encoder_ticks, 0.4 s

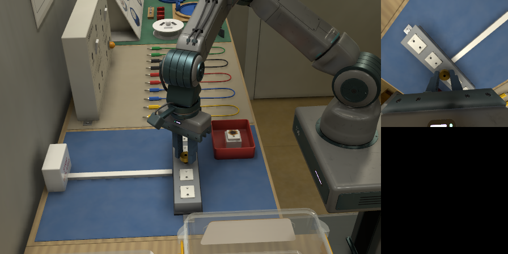R joints 32 54 82 105 -56 75 -166, 513 167 59, -1 0 -100, 78 -62 -1, 26. Torso joints 436. Base. Camera 552 948 718, -5 -80 -60, -100 7 -1
2413,2664,2980,3241,1414,2901,160,26,436,0,0,2048

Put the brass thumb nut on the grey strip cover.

2396,2622,2923,3244,1455,2853,462,0,437,0,0,2048
